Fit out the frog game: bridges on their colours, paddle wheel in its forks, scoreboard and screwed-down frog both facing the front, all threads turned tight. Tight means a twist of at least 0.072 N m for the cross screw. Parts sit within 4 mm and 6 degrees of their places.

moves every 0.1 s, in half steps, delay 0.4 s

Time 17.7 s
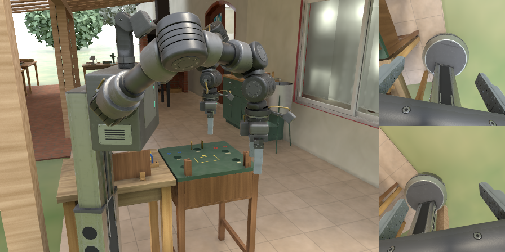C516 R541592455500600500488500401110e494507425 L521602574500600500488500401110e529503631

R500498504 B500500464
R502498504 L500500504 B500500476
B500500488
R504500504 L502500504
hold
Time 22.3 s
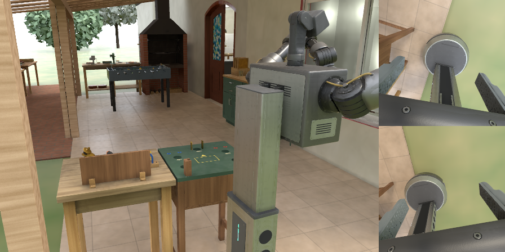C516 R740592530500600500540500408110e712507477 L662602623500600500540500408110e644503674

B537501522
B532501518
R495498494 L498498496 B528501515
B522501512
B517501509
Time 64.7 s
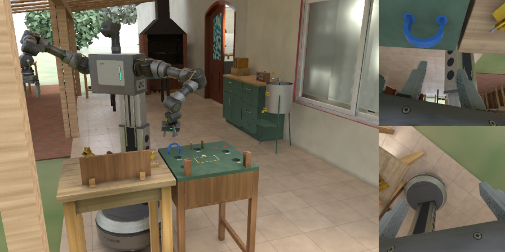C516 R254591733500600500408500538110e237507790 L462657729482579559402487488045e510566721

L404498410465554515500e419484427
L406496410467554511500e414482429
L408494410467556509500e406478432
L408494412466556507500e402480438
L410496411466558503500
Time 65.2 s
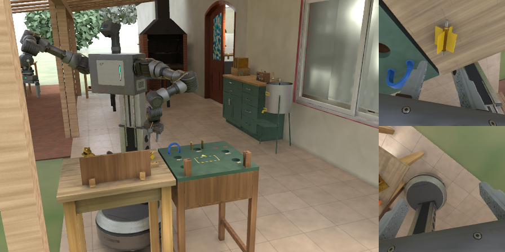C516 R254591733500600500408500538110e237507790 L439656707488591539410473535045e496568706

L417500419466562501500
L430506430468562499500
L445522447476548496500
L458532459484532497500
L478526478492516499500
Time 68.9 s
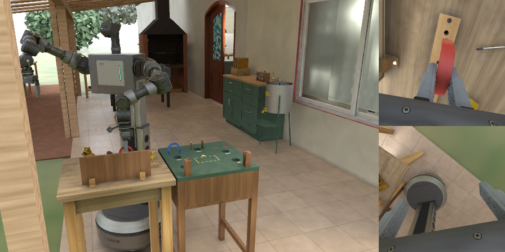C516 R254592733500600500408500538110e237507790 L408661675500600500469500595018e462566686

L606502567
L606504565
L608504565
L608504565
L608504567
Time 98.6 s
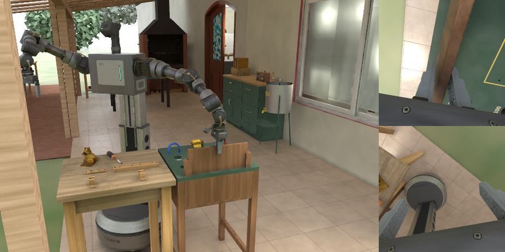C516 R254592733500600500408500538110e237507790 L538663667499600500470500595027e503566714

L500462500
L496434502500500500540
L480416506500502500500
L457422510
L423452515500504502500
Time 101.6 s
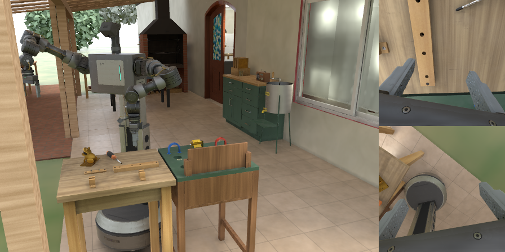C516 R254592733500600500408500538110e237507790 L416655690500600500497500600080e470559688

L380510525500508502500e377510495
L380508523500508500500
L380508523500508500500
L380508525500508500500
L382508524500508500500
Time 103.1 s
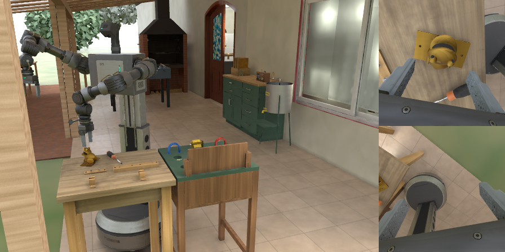C516 R254592733500600500408500538110e237507790 L343661704500600500512500599080e396567689

L504554500
L504558498
L504558498
L502558500
L502554502
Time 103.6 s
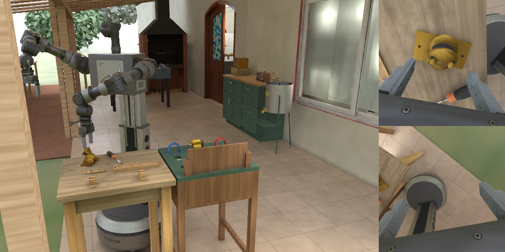C516 R254592733500600500408500538110e237507790 L343664704500600500512500599080e396569689

L502546500
L502528498
hold
hold
L502498500500500500460
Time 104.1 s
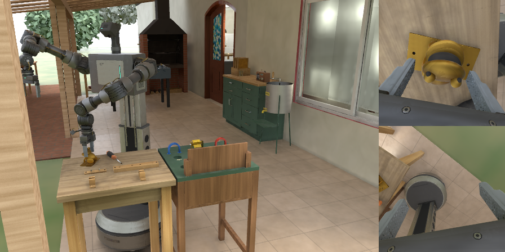C516 R254592733500600500408500538110e237507790 L344678703500600500512500599080e395578691

L500498500500500500460
L500498500500500500460
L500500500500500500460
L500500500500500500460
L500500500500500500490
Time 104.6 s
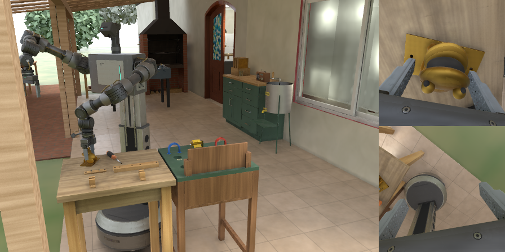C516 R254592733500600500408500538110e237507790 L344681703500600500512500599080e395581692

L500500500500500500490
L500500500500500500490
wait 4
L502474500
L502448500
L510426499e514446479
L522420502500502500500
L552434503500508500500
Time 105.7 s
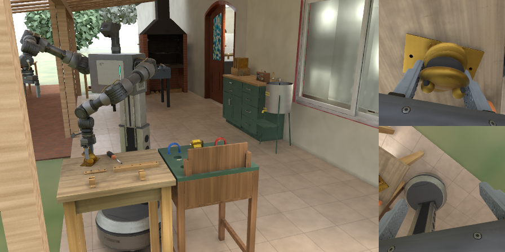C516 R254592733500600500408500538110e237507790 L344681703500600500512500599056e395581692

L579454503500516500500
L607478503500522500500
L619490504500522500500
L627498505500522500500e607492479
L623500505500522500500e609492484
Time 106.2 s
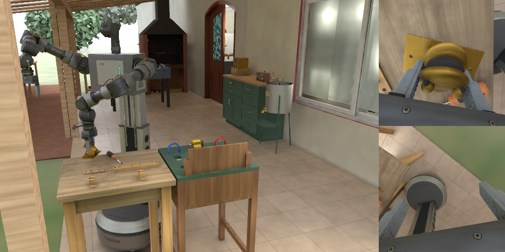C516 R254592732500600500408500538110e237507790 L349668703500600500514500599056e400571688

L623500505500522500500e614490490
L623498505502522500500e616496500
L623498505502522500500e619492506
L623500505500522500500e620492514
L625500505500522500500e626492523
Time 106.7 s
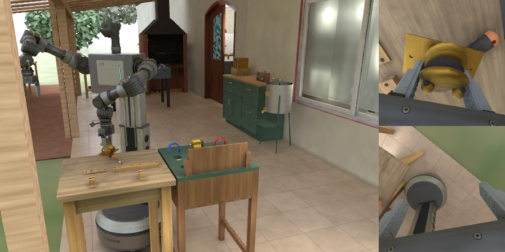C516 R254592732500600500408500538110e237507790 L376666704500600500531500595056e425569682

L623500505500520498500e627494531
L623498505500520498500e632494543
L621498506500522500500e631486553
L623498507500522500500e634482565
L623500505500522500500e631480575
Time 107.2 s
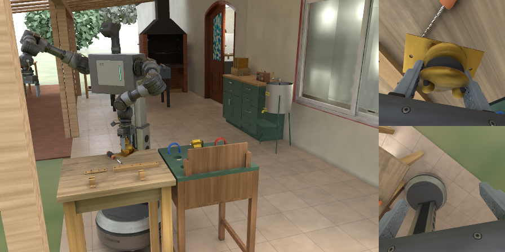C516 R254592732500600500408500538110e237507790 L405667706499600500548500588056e454568684

L623500505500520498500
L623500505500522498500e623490600
L623498505500522500500e612486607
L623498505500522500500
L623498505500522500500
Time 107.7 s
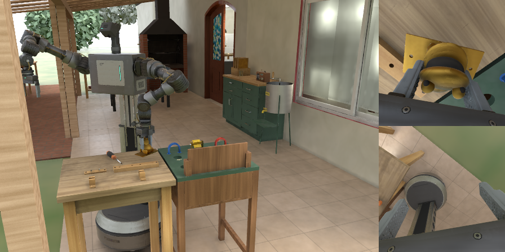C516 R254592732500600500408500538110e237507790 L434668707500600500563500578056e486565698

L623498505500522498500
L623498505500522498500
L623498505500522498500
L621498506500522500500
L621498504498522500500
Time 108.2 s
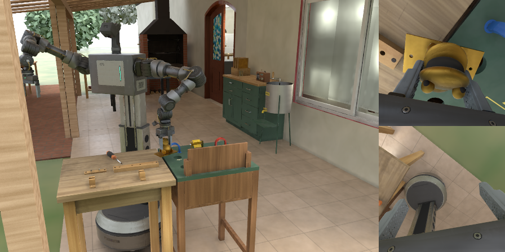C516 R255592732500600500408500538110e237507790 L464670708500600500576500565056e511561722

L623498505498522500500
L621498504500522498500
L617502506500524498500
L611508504500526498500
L587520504500522498500
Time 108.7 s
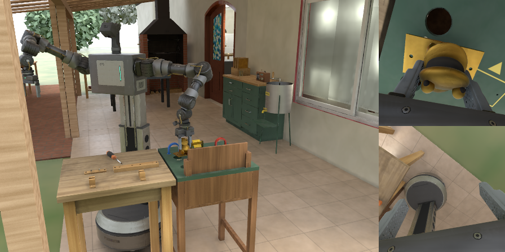C516 R255592732500600500408500538110e237507790 L493671709500600501586500550056e521557742

L560528503500514498500
L528520502
L510506501500502500500
hold
hold
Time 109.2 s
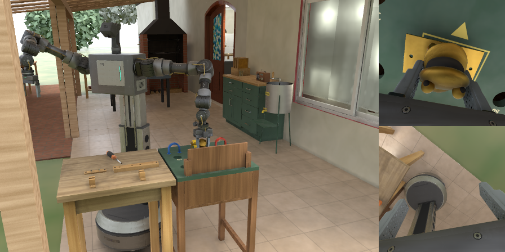C516 R255592732500600500408500538110e237507790 L520674711500600500594500533056e523555748

hold
hold
hold
hold
hold
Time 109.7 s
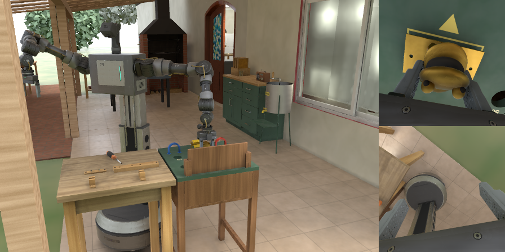C516 R255592732500600500408500538110e237507790 L524677711500600500595500530056e523556746

hold
L498494502
L498500500
L498504500
L498506500e497498486
L500506502
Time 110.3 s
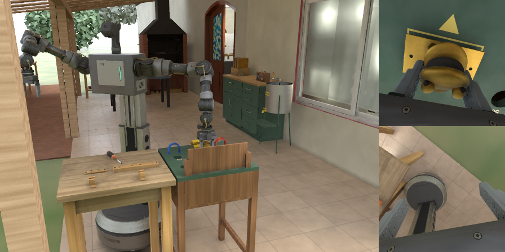C516 R255592732500600500408500538110e237507790 L524677711500600500595500530056e523556746

L500506504
L498504502
L498504500
L498502502
hold
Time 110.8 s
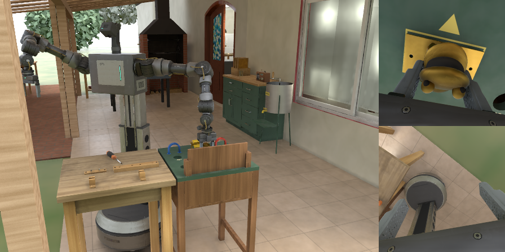C516 R255592732500600500408500538110e237507790 L524680711500600500595500530056e522556743

L500500502
hold
hold
L500494500
hold
hold
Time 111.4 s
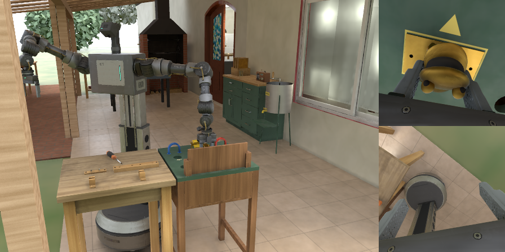C516 R254592733500600500408500538110e237507790 L524681711500600500595500530056e521557742

hold
hold
L498492502
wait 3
L498498500500500500520
hold
hold
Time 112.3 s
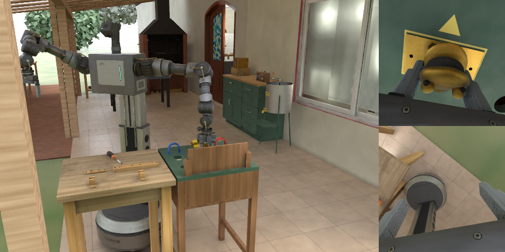C516 R255592732500600500408500538110e237507790 L524681711500600500595500530056e521557742

hold
hold
hold
L500498500
L500474500
L500444500
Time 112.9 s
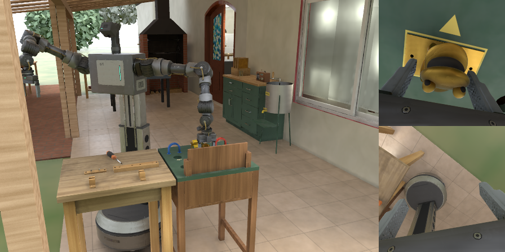C516 R254592733500600500408500538110e237507790 L524681711500600500595500530076e521557742

L500412500
L496394500500500500460
L478392496500496500460
L451406488502492500460e510482541
L420446477502480500460
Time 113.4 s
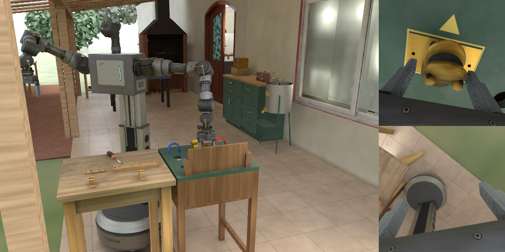C516 R254592732500600500408500538110e237507790 L524676711500600500595500530076e522555746

L397482469502468500472
L385510466500462502500
L383518466500464502500
L381518468500466500500
L383518470500466500500
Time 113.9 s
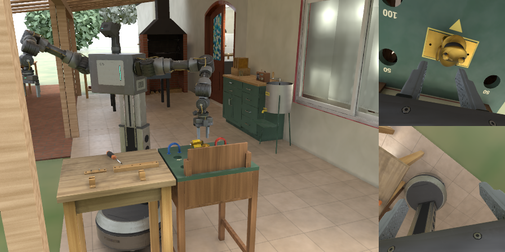C516 R254592733500600500408500538110e237507790 L516654709500600500593500536037e525549757

L383518470500466500500
L383518468500466500500
L381518466500466500500
L381518468500466500500
L383518470500466502500
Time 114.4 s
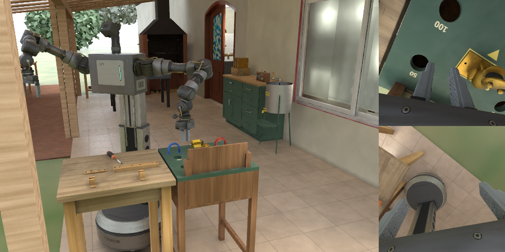C516 R254592733500600500408500538110e237507790 L489658701500600500579500561024e521554740

L385518470500466502500e422530410
L385518468500466500500
L383516468500466500500
L381516468500466500500
L385518468500466500500
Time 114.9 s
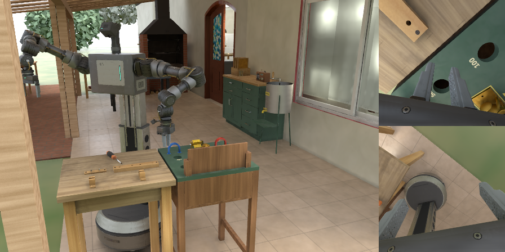C516 R254592732500600500408500538110e237507790 L461662693500600500559500581024e507563718

L383518468500466500500
L383518470500466500500
L383518470500468500500
L383518468500468500500
L383518468500466500500e385520466
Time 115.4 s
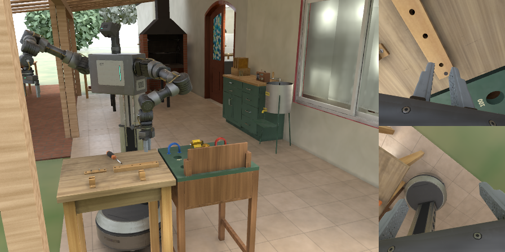C516 R254592733500600500408500538110e237507790 L433666685500600500535500594024e486570699

L385516468498466500500
L383516468498466500500
L385518470498468500500
L385518470500468500500
L389518470500468500500
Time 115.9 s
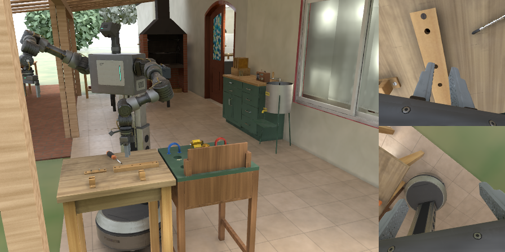C516 R254592733500600500408500538110e237507790 L405671677500600501508499600024e459577688

L403514474498472500500
L424510481498478500500
L457504488498488500500
hold
L500500498
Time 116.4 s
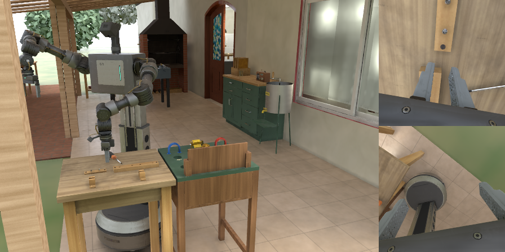C516 R254592733500600500408500538110e237507790 L378675670500600501480499598024e431582685

hold
hold
hold
hold
L500502500
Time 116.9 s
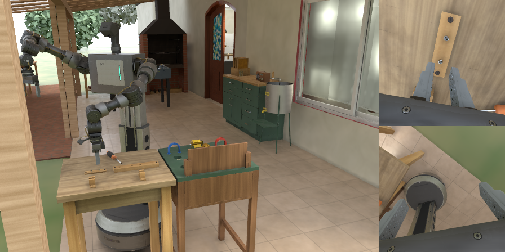C516 R254592733500600500408500538110e237507790 L368676667500600500470500596024e419584686

hold
hold
hold
hold
L502520500
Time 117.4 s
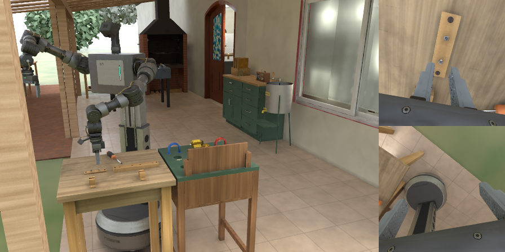C516 R254592733500600500408500538110e237507790 L368677667500600500471500596024e420584686

L504542500
L504556500
L502548498
L502530498500498502500
hold
hold
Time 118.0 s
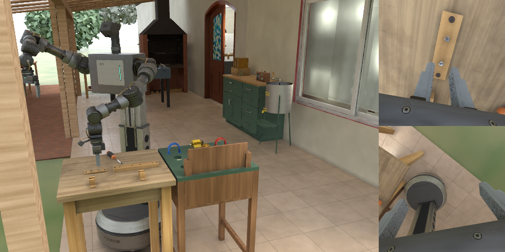C516 R254592733500600500408500538110e237507790 L368680667500600500471500596024e419586687

L500500502500500500483
hold
hold
hold
hold
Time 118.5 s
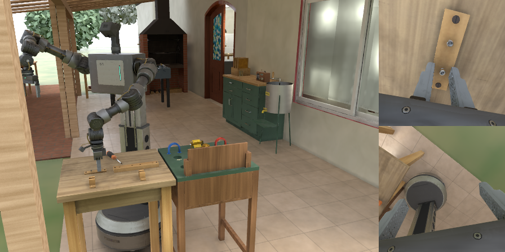C516 R254592733500600500408500538110e237507790 L368687667499600500470499595024e418590689

hold
L500500500500500500497
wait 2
L500472500
L502446500e519464482
L516432503
L539442511
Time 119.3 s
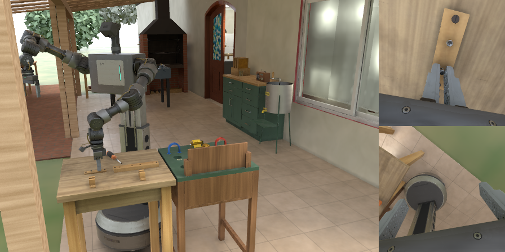C516 R254592733500600500408500538110e237507790 L368687667500600500470500595008e418590689

L572458520500500500500
L601470527e607468487
L619480532e622466493
L623480533
L624482535
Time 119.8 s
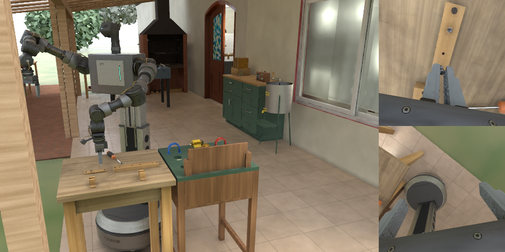C516 R254592733500600500408500538110e237507790 L373676668500600500470500595008e424583686

L621480534
L619482534
L621482534
L621482534
L619482534
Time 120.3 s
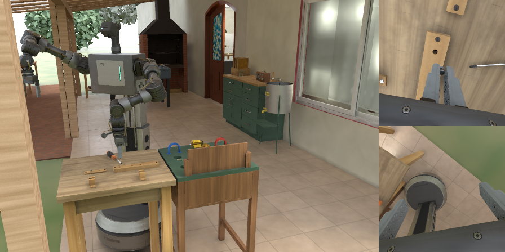C516 R254592733500600500408500538110e237507790 L400670676499600500470500595008e452577685

L617480532e605468557
L617480532e602462563
L617480532
L619482534
L621482534
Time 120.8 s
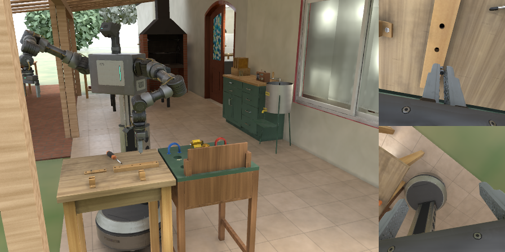C516 R254592733500600500408500538110e237507790 L429666684499600500470500595008e480572696

L621482534
L621480534
L621480534
L619480532
L619482532
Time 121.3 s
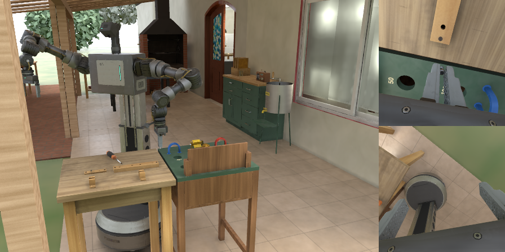C516 R254592733500600500408500538110e237507790 L457661692499600500470500595008e504564714

L619482534
L619480534
L621480532
L621480534
L619482534e516476569
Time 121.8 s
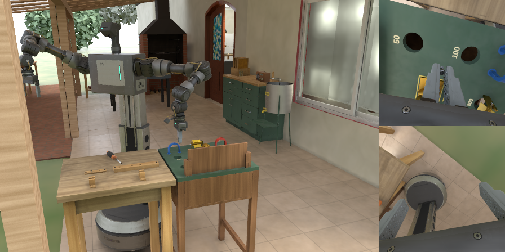C516 R254592733500600500408500538110e237507790 L486657700499600500470500595008e519555737

L619482532e511482557
L619488532e508486547
L617498530
L593528526
L564556519
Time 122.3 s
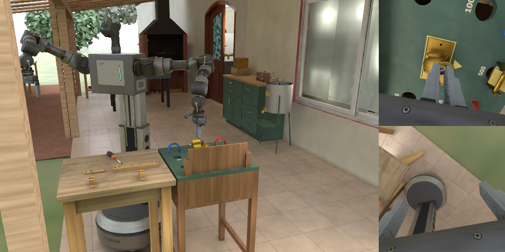C516 R254592733500600500408500538110e237507790 L514652708499600500470500595008e525547756

L533580509
L512588503
L502590500
L500588500
L500580500
